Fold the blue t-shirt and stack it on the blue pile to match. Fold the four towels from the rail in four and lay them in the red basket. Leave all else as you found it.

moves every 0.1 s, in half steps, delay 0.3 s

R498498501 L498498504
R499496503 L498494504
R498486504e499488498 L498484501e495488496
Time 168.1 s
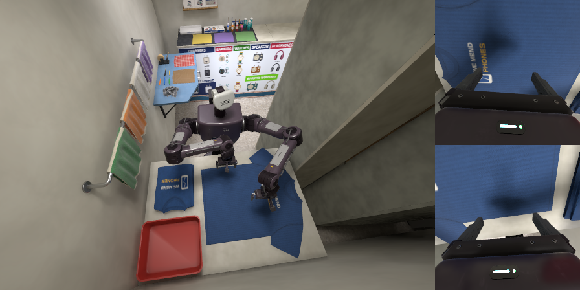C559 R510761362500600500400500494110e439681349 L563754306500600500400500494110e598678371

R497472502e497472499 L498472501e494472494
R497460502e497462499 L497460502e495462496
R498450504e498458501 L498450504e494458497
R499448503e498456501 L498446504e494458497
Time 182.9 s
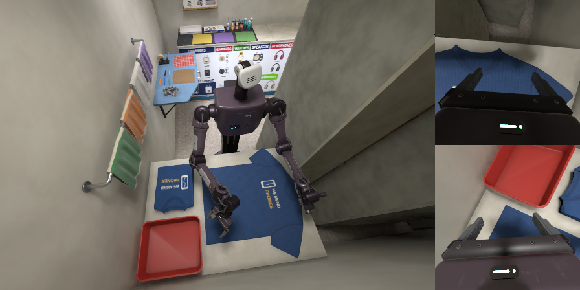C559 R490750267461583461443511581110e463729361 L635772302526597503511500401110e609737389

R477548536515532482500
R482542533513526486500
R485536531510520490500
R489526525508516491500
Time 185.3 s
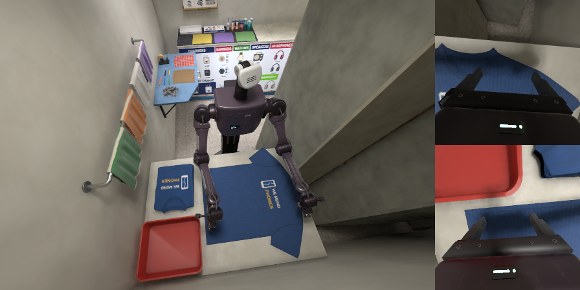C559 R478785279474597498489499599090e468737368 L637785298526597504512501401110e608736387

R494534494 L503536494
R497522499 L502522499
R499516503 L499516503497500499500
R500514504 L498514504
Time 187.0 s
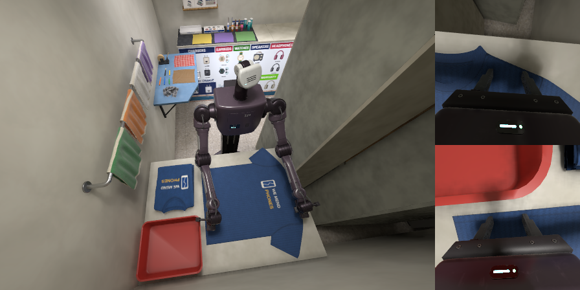C559 R477801276474597497489500599063e472735366 L638801295526597503512500401056e606733381

hold
hold
hold
R498504504500500500493 L500504504500500500493
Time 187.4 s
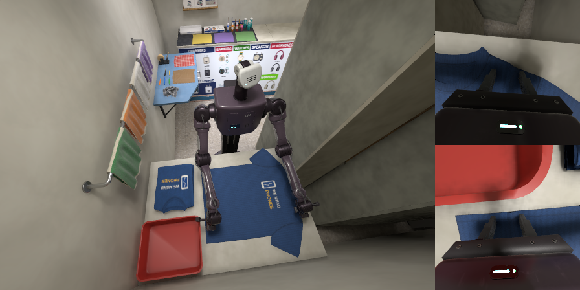C559 R477801276474597497489500599049e472735366 L638801295526597503512500401049e606733381

hold
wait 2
R498504504500500500492 L499504503500500500492
hold
hold
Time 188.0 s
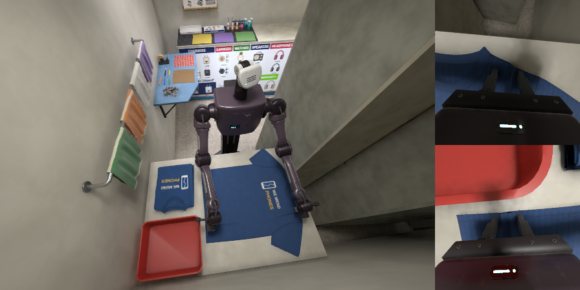C559 R477801276474597497489500599042e472735366 L638801295526597503512500401043e606733381

hold
R498504504500500500493 L500504504500500500493
hold
hold
hold
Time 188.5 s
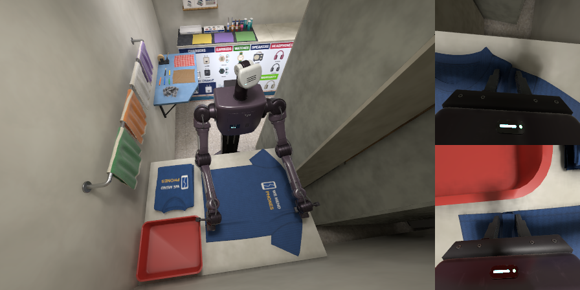C559 R477801276474597497489500599035e472735366 L638801295526597503512500401035e606733381

R498504504500500500493 L500504504500500500492
hold
hold
hold
R498504504501500502493 L499504503502500499493
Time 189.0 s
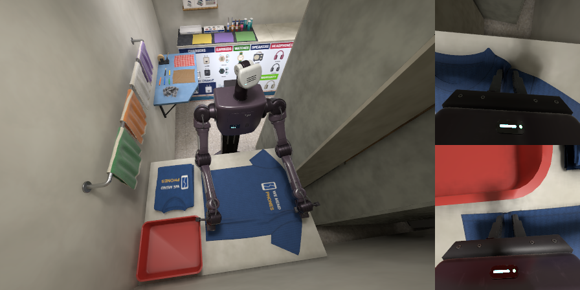C559 R477801276475597497489501599021e472735366 L638801295526597503512500401021e606733381

hold
R499504503500500500500 L500504504500500500500
hold
hold
R498504504500500500493 L500504504500500500493
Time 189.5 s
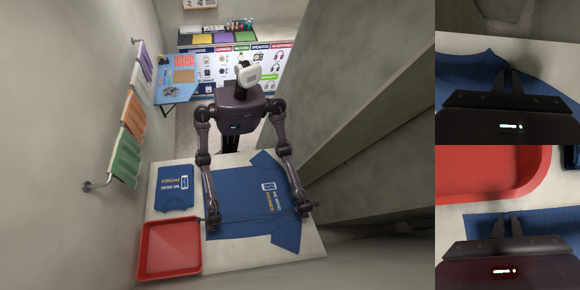C559 R477801276474597497489500599015e472735366 L638801295526597503512500401015e606733381

R498504504500500500493 L500504504500500500493
hold
hold
hold
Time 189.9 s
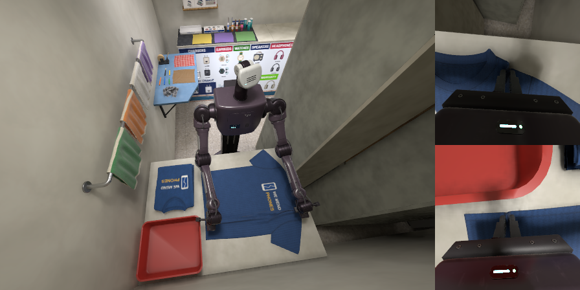C559 R477801276474597497489500599007e472735366 L638801295526597503512500401007e606733381

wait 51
R498494504 L500496504
R498486504 L500486504
R498476504 L500476504
R498468505 L500468504
R499466503 L499466503
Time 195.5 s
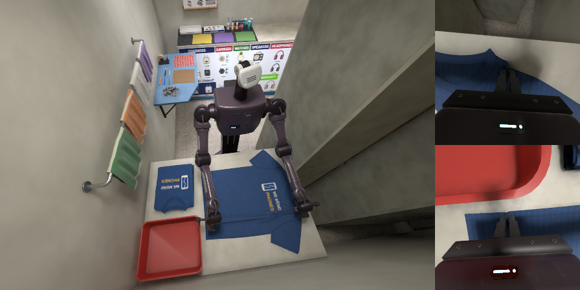C559 R477800276474597497489500599007e471735366 L638800295526597503512500401007e606733382

R499468503 L499468503
R498472501 L499472503
R497480502 L499478503
R497488502 L499486503
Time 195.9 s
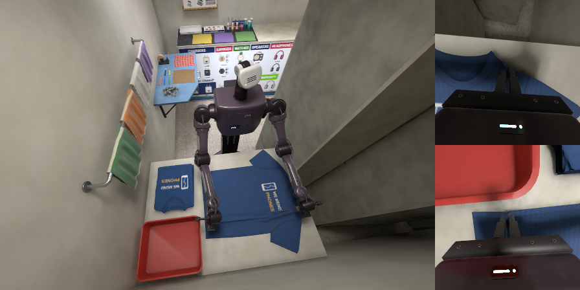C559 R477794276474597497489500599007e470736367 L638794295526597503512500401007e607734383

R499496503
R499498503
hold
hold
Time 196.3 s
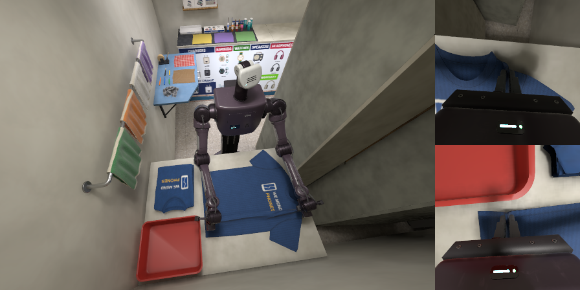C559 R476791276474597497489500599007e470735367 L638790295526597503512500401007e607734383

hold
L499496503
hold
hold
L500498504
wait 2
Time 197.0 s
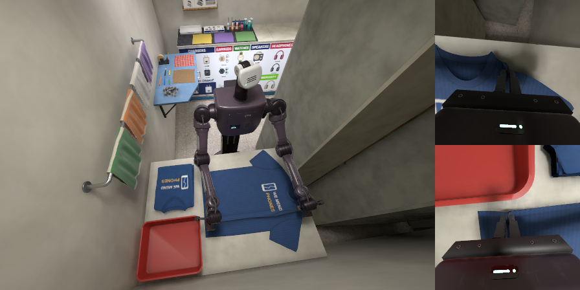C559 R477790276474597497489500599007e470735367 L638790295526597503512500401007e607734383

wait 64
R499494503 L499494503
R499480503497500499500 L498478501497500499500
R498462501495500498500 L498462501495500498500
R498452501493500499500 L499452503493500499500
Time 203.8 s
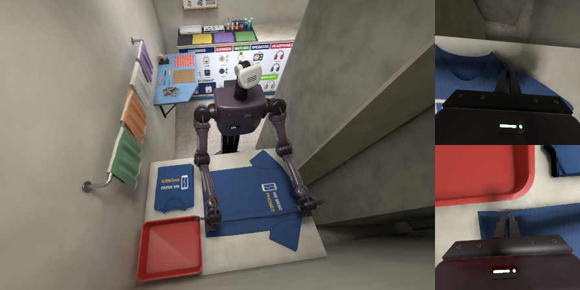C559 R477790276474597497489500599007e470735367 L638790295526597503512500401007e608734383

R498446501491500500500 L499446503493500499500
R500442500491500500500 L500440500492500498500
R499438498490500499500 L500436500490500499500
R499432498490500499500 L500434500490500499500
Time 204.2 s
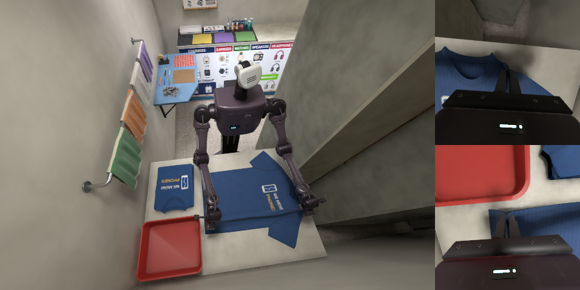C559 R477782276475596493488505599007e468736368 L638782295526597499512495401007e608735385

R498428501490500499500 L499430498490500499500
R500426500490500499500 L499424498488500500500
R499424498488500500500 L500422500487500498500
R499420498487500498500 L500420500487500498500
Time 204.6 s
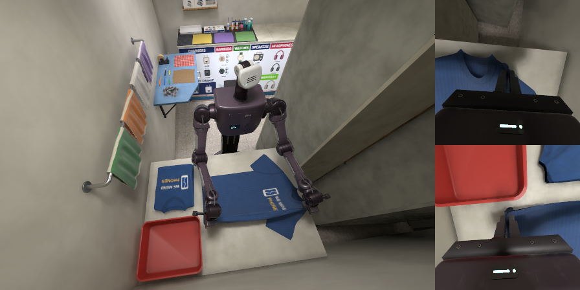C559 R477768275475596485488512599007e465736369 L638768294527596491511488401007e610736387

R499418498487500498500 L499418498487500498500
R499416498486500499500 L501416497487500498500
R498414497486500499500 L502414495485500497500
R500410491483502498500 L502410492483500498500
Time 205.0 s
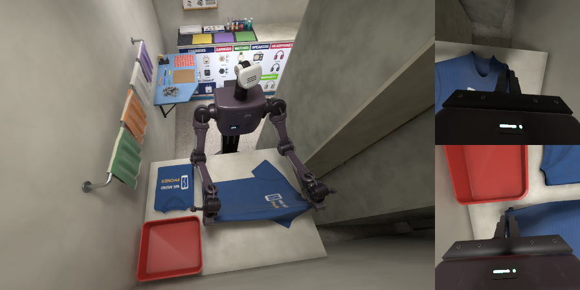C559 R477751275477594476489522597007e463735367 L638750294528594482511478403007e611735387

R500410488480500497500 L500410488480500497500e497480474
R502408483480500497500 L502408483480498497500
R502408478480500497500 L502408478480500497500
R501408474480500497500 L503406473480500497500
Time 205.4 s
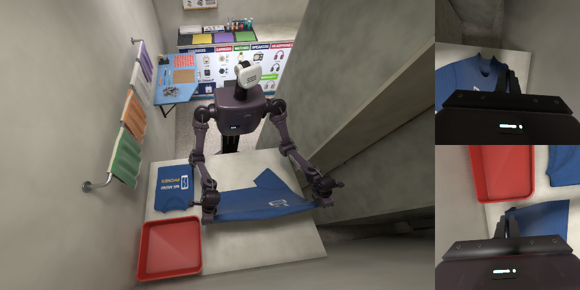C559 R477734273478592467489532594007e462732364 L639734292529592472511468406007e613732384

R502408471480500497500 L502408471480500497500
R503410469478500498500 L503408469480500497500
R502412467478500498500 L502412467480500497500
R504414466480500497500 L504412466479500496500
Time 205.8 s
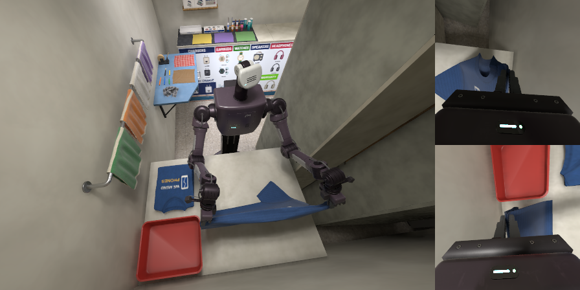C559 R478711267480585451490548587007e462725358 L639711286531585457510452413007e613726377

R504416466480500497500 L504416466480500497500
R504420466481500499500 L505418468480500497500
R502422467481500499500 L502422467480500497500
R504426466480500497500 L503428464480500497500
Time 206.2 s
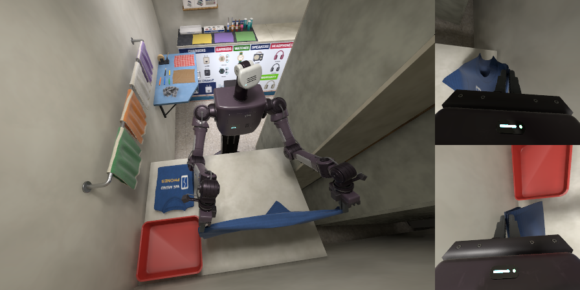C559 R478694260481578440491559580007e464716351 L640694279532578447509441420007e613717370

R503430464480500497500 L504430463482500496500
R503436461483500498500 L503434461483500498500
R504438459483500498500 L504438459483500498500
R504442459485500497500 L504444459485500497495
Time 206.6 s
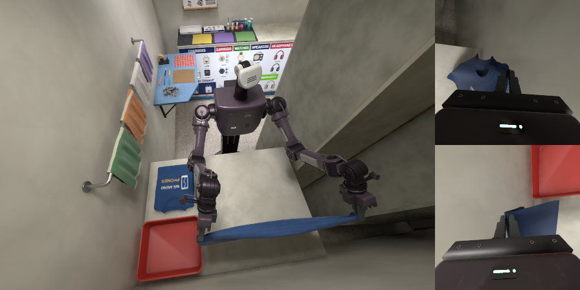C559 R480676250482568429492571570007e466707346 L641675269533568435508429430006e613708364

R503448461486500499500 L503446461485500497500
R503452464486500499500 L503450464485500497500
R504456466486500499500 L502456467487500498500
R503458469487500498500 L503460469488500500500
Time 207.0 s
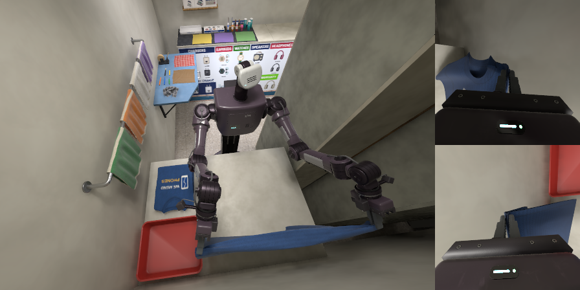C559 R481663240483560422493579561007e469697342 L643662259534560428507421439006e612698360

R501466474490500499500 L503466473490500499500
R499480487 L501478486
L497492499497500499500
R498496504 L498496505497500499500
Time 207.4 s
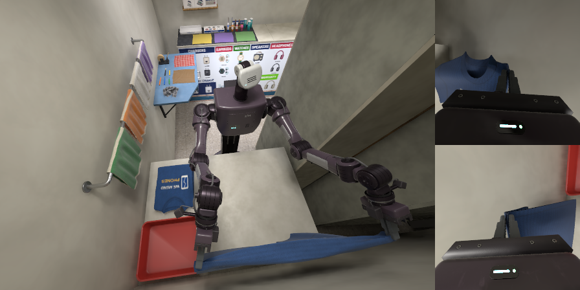C559 R482654232483553417494584554007e472689340 L643653251535553423507416446005e610689357

L498498505
hold
hold
hold
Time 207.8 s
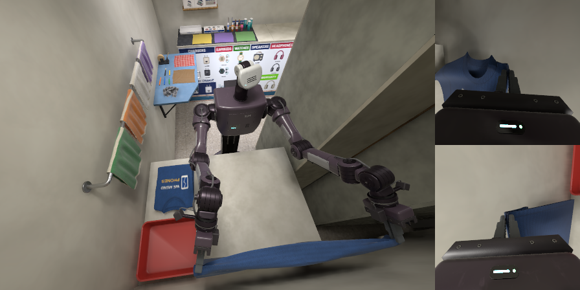C559 R482652231484552416494585553007e472687340 L644652250535551422506415447005e610686357

hold
hold
hold
hold
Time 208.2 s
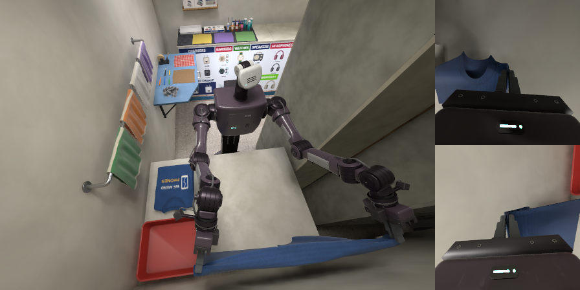C559 R482652231484551416494585553007e472687340 L643652250535551422506415447005e610687357

hold
hold
hold
hold
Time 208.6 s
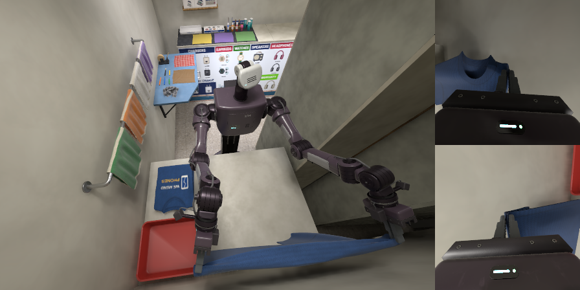C559 R482652231484551416494585553007e472687340 L643652250535551422506415447005e610687357

hold
hold
hold
hold
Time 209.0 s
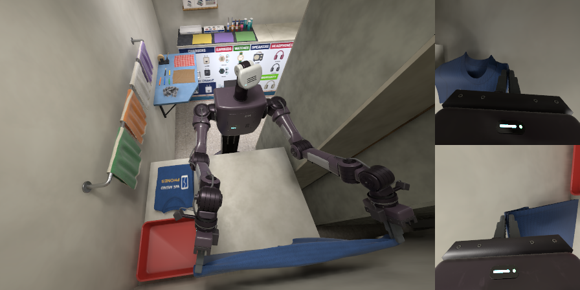C559 R482652231484551416494585553007e472687340 L643652250535551422506415447005e610687357

hold
hold
hold
hold
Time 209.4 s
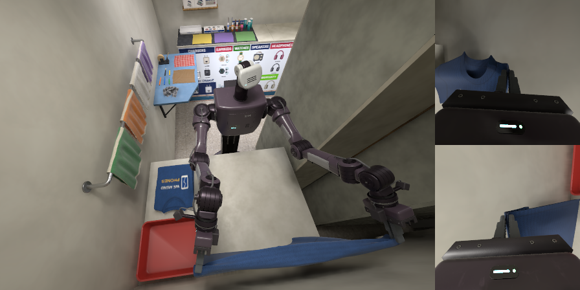C559 R482652231484551416494585553007e472687340 L643652250535551422506415447005e610687357

hold
hold
hold
hold
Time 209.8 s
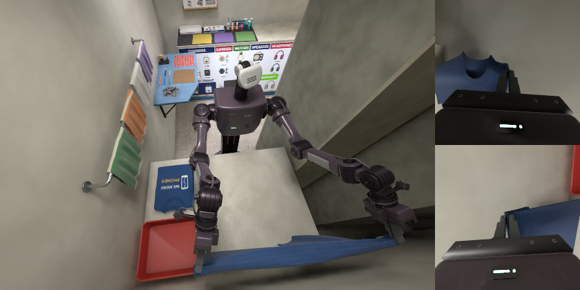C559 R482652231484551416494585553007e472687340 L643652250535551422506415447005e610687357

hold
hold
hold
hold
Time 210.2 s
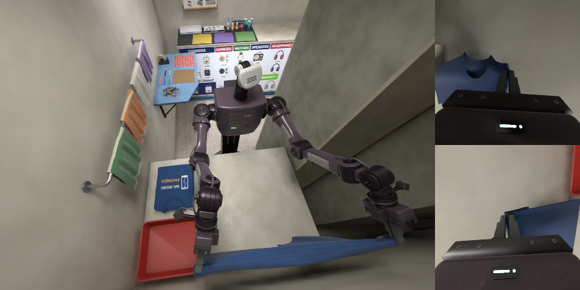C559 R482652231484551416494585553007e472687340 L643652250535551422506415447005e610687357

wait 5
R499520498 L501518497500500500500
R500540491501500502500 L500540491503500501500
R500548491503500501500 L500548491
R500546496504500500500 L500546496502500499500
R499544503504500500500 L499544503504500500500
R497542511504500500500 L500542512504500500500
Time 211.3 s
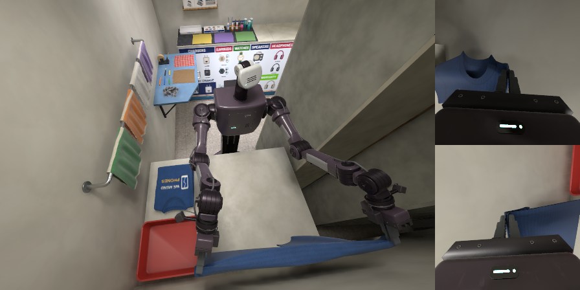C559 R482658229483552416494584554007e472689340 L644658248535553422506416446005e609688357

R495540524505500502500 L498540524505500502500
R495538535505500502500 L495538535507500501500
R493540548507500501500 L493538548507500501500
R490540556510500501500 L493540557507498501500
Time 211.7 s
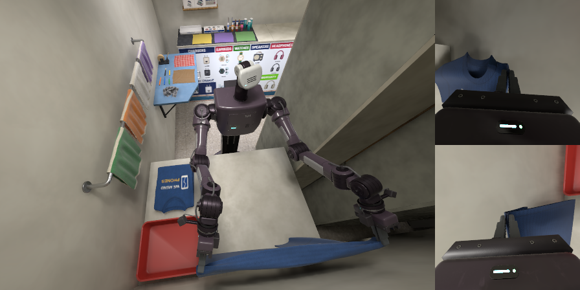C559 R482668229483555418494582557007e472695341 L644668248534555424506418443005e609695358

R491538558510500501500 L494538559510498501500
R493540557510500501500 L493540557510500501500
R492544555510502501500 L494542554510500501500
R493544552510502501500 L493544552510500501500
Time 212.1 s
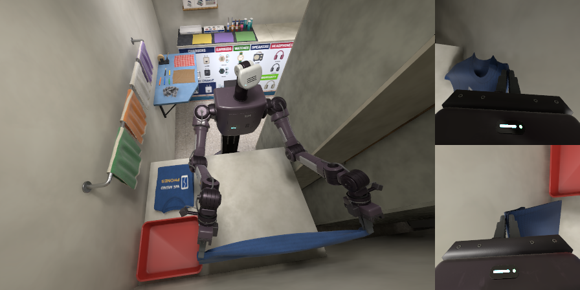C559 R481677240483560422493578562007e468705345 L642677259535559427507421439005e610706362

R491544553510500501500 L494544554510500501500
R492546555510500501500 L494546554510500501500
R492546555510500501500e491540528 L493546557510498501500
R492546555510500501500 L493546557510498501500
